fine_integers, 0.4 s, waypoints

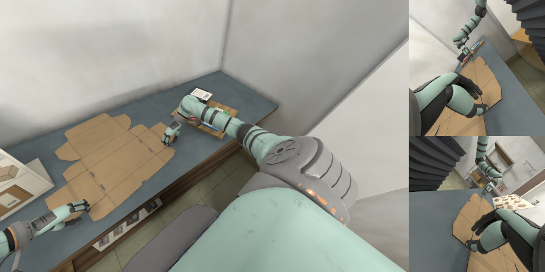R 469 -209 42, -1 22 -97, -8 97 22, 20, tips 13 23 105, 18 56 105, 3 56 105. L 404 181 43, 6 -22 -97, -27 94 -23, 20, tips 13 -23 105, 18 -56 105, 4 -56 105. Base. Camera 101 -52 591, 43 -45 -79, -66 -75 7
46908,-20933,4235,1206,-31129,-3541,2038,1264,2281,10471,1771,5571,10520,348,5587,10538,40439,18061,4253,-4279,30627,-3501,2017,1270,-2291,10473,1765,-5568,10519,354,-5568,10540,0,0,0

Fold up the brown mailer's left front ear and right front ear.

46823,-20954,3805,1194,-31128,-3543,2004,1270,2300,10470,1769,5560,10566,348,5593,10543,40443,17977,3431,-4278,30624,-3492,1985,1284,-2302,10472,1763,-5560,10566,354,-5560,10543,-3,-22,-3
